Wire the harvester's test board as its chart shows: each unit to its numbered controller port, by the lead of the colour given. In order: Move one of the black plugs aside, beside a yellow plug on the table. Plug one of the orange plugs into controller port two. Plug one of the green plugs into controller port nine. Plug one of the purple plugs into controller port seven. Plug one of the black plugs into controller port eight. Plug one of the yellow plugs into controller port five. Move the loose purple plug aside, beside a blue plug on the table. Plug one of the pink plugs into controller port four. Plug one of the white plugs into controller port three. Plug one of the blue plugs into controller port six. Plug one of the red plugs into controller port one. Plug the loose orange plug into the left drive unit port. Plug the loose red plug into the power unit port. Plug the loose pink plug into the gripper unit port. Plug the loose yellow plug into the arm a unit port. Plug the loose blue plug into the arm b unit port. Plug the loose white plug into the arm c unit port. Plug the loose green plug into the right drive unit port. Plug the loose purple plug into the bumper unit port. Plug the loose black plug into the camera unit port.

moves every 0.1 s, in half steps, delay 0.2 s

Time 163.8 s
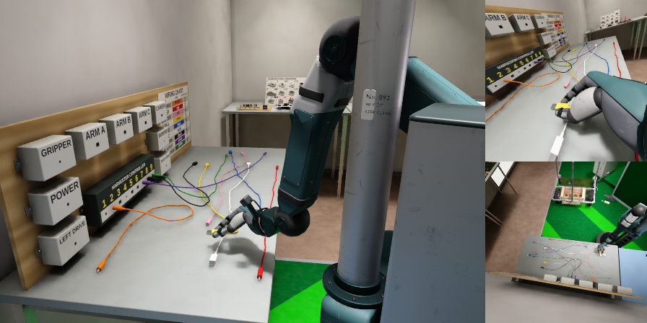C518 R482610441417556507508500600004t516534624i515560626m506545564e543500390

hold
hold
hold
hold
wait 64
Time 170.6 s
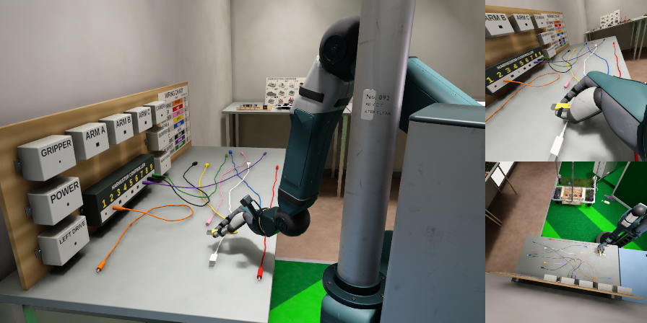C518 R482610441417556507508500600004t516534624i515560626m506545564e543500390

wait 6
B500500501
R502500501 B500500503
R503500503 B500500504
R503500503 B500500505
R506500502500502500500 B501500506
R509500505 B501500507
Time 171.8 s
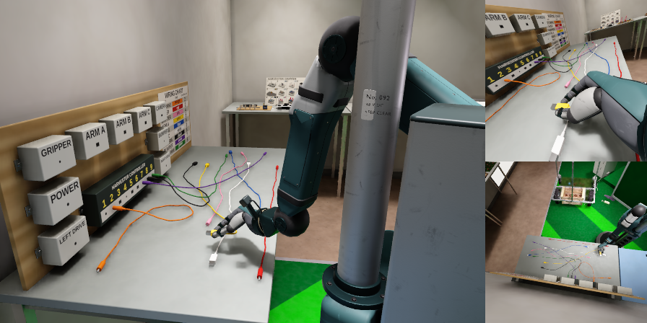C518 R482610441417556506508500600004t516534624i515560626m506545564e543500390

R509498508500502500500 B500500508
R509498508500502500500 B500500509
R512500508500504500500 B501500510
R515500513 B501500511
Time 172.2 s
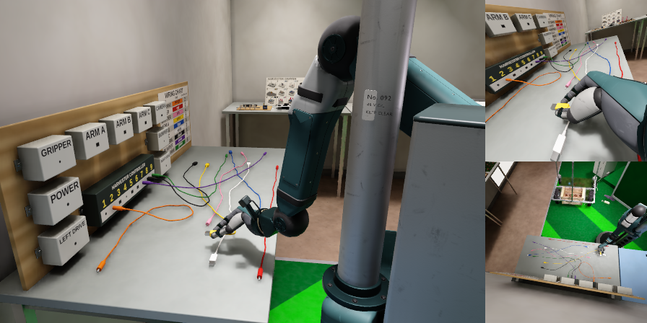C518 R481610440417556506507500600004t516534624i515560626m506545564e542499390

R517500514500504500500 B501500512
R515498513500504500500 B500500513
R518498513500504500500 B500500513
R521500516500506500500 B501500514
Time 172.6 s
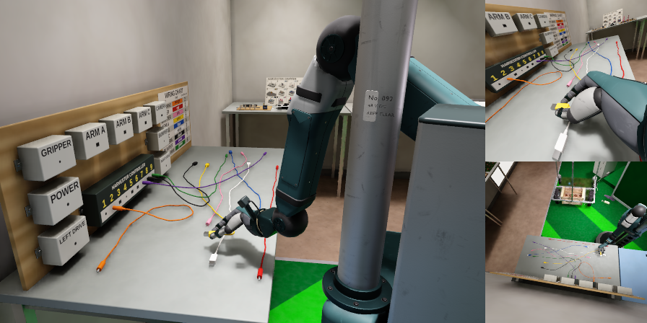C518 R481610439417556505506500600004t516534624i515560626m506545564e542499390

R521500518500506500500 B501500516
R523500520500506500500 B501500517
R524500518500506500500 B501500518
R527500521500506500500t501506499i501491497 B501500518
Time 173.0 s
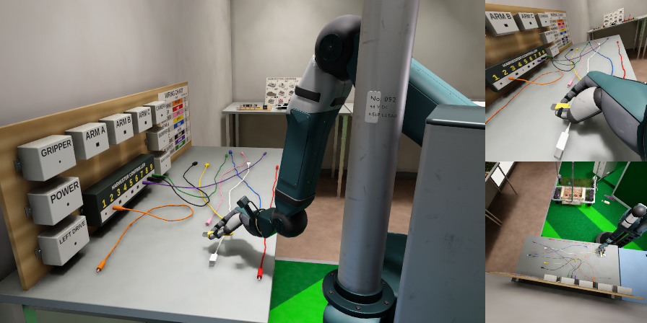C518 R480610439417556504505500600004t516534624i515560626m506545564e541499390

R527500524500508500500 B501500519
R527500524500508500500 B501500520
R529500525500508500500 B501500521
R529498525500508500500 B502500521
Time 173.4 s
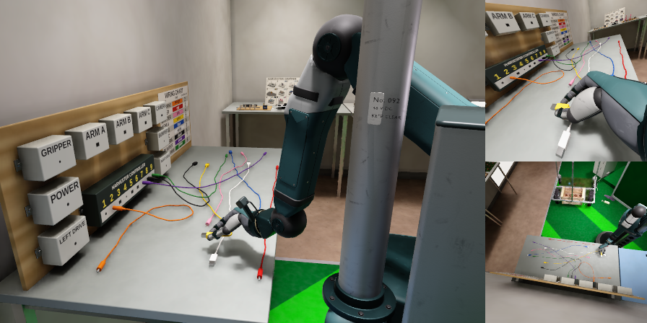C518 R479610438417555504505500600004t516533625i516559626m506545564e540499391

R533498526500508500500 B502500521
R535500527500508500500 B501500522
R533500529500508500500 B501500523
R532500528500510500500 B501500524
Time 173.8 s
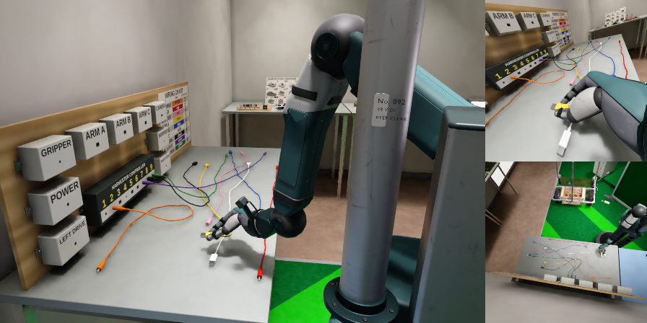C518 R479610438417555503504500600004t516533625i516559626m506545564e540499391

R535500530500510500500 B501500524
R536500531500510500500 B502500524
R536498531501510498500 B502500524
R538500533500510500500 B501500524
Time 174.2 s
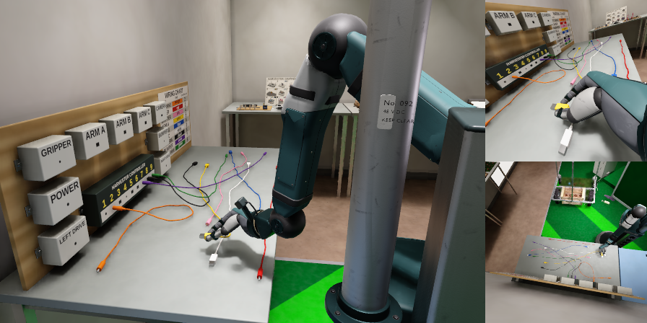C518 R478610437417555503504501600004t516533625i516559626m506545564e539499392

R539500531500510500500t501508498i501493498 B501500525
R538500530500510500500 B502500525
R538498533500510500500 B502500526
R538500533500510500500 B501500525
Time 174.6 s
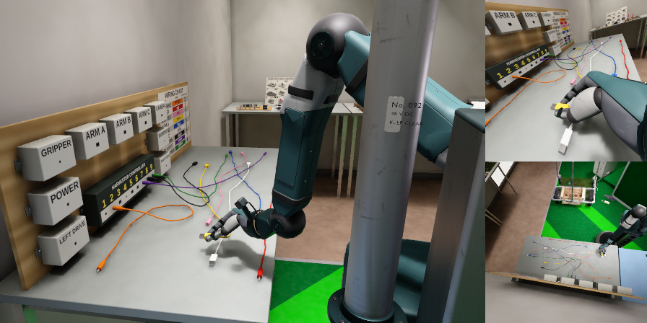C518 R478610437417555503504500600004t516533625i516559626m506545564e538498392

R538500533500510500500 B501500525
R539500534500510500500 B501500525
R539500534500510500500 B502500526
R541500533500510500500 B502500526
